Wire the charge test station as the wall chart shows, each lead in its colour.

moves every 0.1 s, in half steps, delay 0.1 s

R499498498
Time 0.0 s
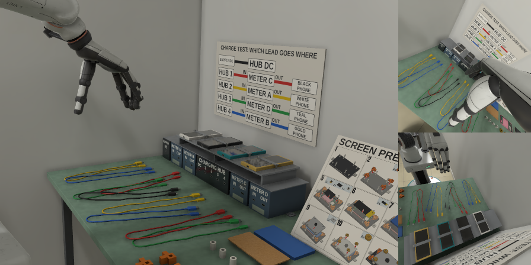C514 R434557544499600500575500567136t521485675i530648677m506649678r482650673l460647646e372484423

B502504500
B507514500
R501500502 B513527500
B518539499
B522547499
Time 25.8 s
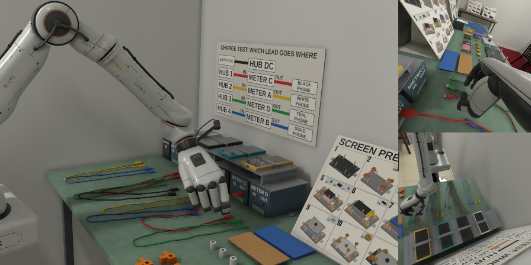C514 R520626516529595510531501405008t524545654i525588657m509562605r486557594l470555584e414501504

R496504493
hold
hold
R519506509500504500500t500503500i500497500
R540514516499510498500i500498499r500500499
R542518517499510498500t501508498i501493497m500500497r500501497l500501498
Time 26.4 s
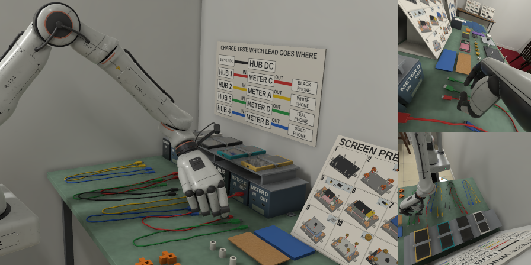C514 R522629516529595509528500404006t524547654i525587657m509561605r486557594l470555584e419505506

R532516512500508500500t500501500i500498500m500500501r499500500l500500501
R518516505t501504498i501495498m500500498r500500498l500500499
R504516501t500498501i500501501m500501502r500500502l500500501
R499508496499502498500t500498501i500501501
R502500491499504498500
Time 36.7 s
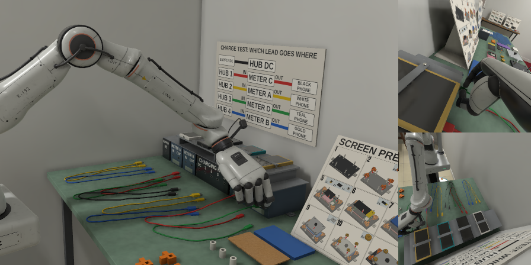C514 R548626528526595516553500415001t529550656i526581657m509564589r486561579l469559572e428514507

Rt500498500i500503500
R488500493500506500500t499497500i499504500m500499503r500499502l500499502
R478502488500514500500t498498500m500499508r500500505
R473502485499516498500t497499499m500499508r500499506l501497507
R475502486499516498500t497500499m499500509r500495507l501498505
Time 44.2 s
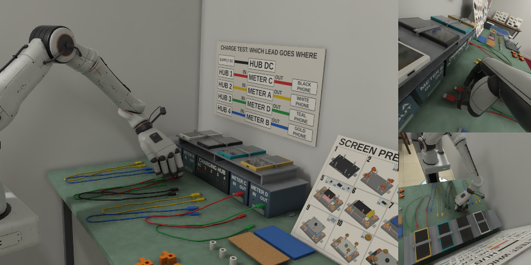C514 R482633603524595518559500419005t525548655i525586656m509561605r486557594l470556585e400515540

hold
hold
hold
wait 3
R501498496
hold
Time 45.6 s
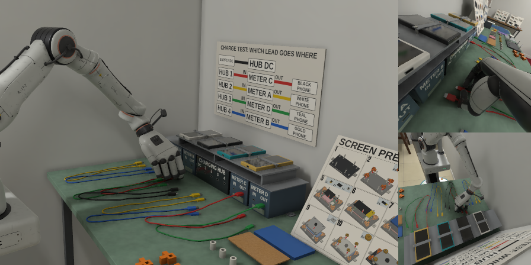C514 R482635603524595519559501419000t525551655i526582657m509561605r486557594l470556585e401516541

Rt500503500i500495500
Rt500499500i500499500
Rt500505497i501494496m500500498r500500498l500500498
Rt501511494i502489493m500499495r500500496l501500496
Rt502516491i503485491r500500496l501501496
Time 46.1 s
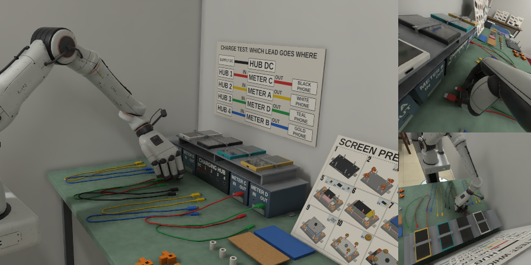C514 R482635603524595519559501419000t524551655i526579657m509561603r486557592l470556583e401516541

Rm500500495r500500496l501501496
R499492496t502518491i503484491m500500495r500500496l501501496
R497482497r500501496
R496474495m500500496r500501496l500501497
R496468495m500500496r500501496l500501497
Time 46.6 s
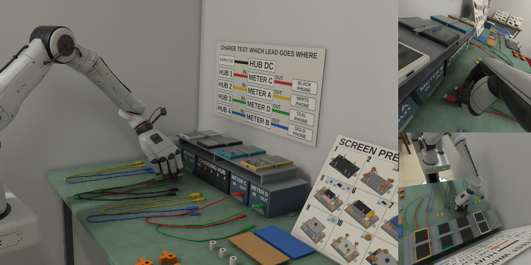C514 R482633602525595519559501419000t524552655i526579657m510561596r486558586l470557578e400515540

R497472497
Rm500501496r499501496l500501497
R499498496
hold
Rt502517491m500502498r500502499l500501499
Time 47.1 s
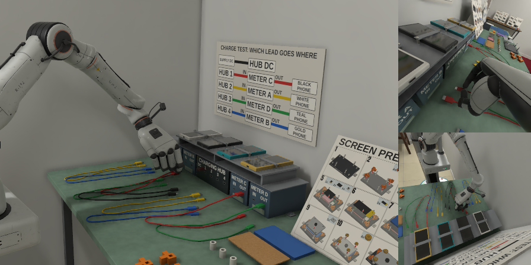C514 R481629602524595519559501419000t524552655i526579657m510562591r486559580l469559573e399512538

hold
R504486493
R510466485
R520446474500502500500
R529436463500504500500
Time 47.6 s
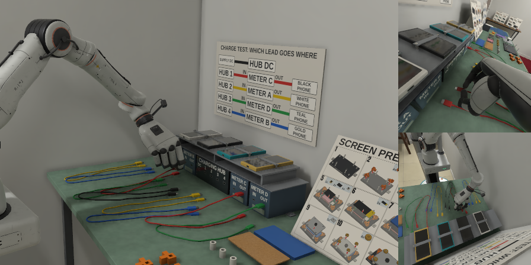C514 R483624600525595519559501419000t524552655i526579657m510564589r486560580l469560573e399510536

R542444451500506500500
R554466433500508500500
R559486423500508500500
R563494422500508500500
R563498422500508500500
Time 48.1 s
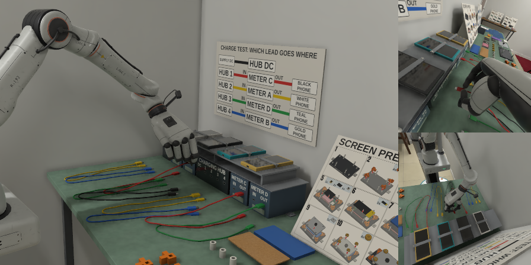C514 R497614584525595518554501416000t524552655i526579657m510564589r486560580l469560573e401504527

R561498423499510498500
R561498423499510498500
R561500423498508499500
R555514430498508499500
R546530441499506498500
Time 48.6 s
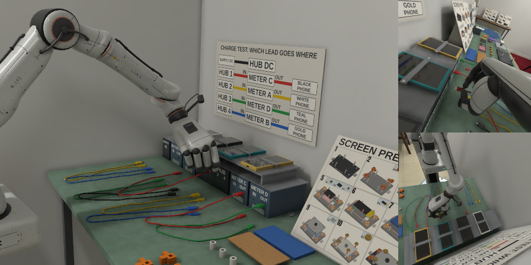C514 R514615563526595515547501412000t524552655i526579657m510564589r486560580l469560573e409504520

R538542456499504498500
R529542471
R526534489499502498500
R522522504
R515512508
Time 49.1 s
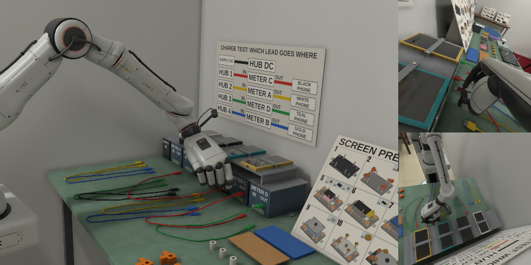C514 R524625554527595515545501411000t524552655i526579657m510564589r486560580l469560573e417510519

hold
hold
hold
hold
hold
hold
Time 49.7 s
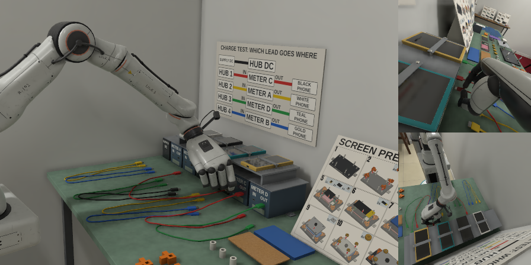C514 R526626555527595514545501411000t525552655i526579657m510564589r486560580l469560573e418512520

hold
hold
R501498502
R504498505
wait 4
R499502496
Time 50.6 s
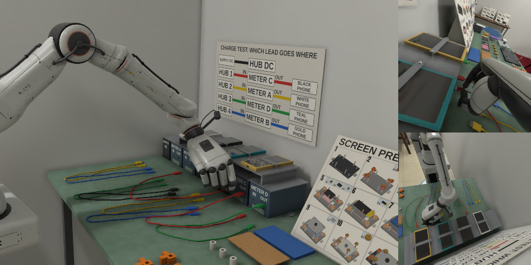C514 R526626556527595514545501411000t525552655i526579657m510564589r486560580l469560573e419512521

R499504496
hold
hold
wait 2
R499498496
hold
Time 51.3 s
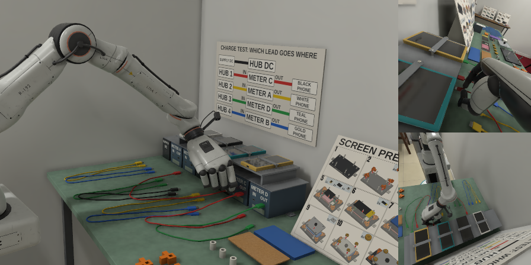C514 R526627556527595514545501411000t525552655i526579657m510564589r486560580l469560573e419513521

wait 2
R500500500t502519490i504483490r499501499
R502500501i504482489
R502500501t502519489
R504498501
R505498503
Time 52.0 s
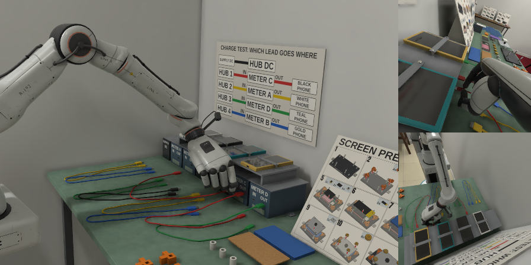C514 R527627556527595514545501411000t525552655i526579657m510564589r485561579l469560572e419513521

R505498505
R508496506
R508496506
R508496506
hold
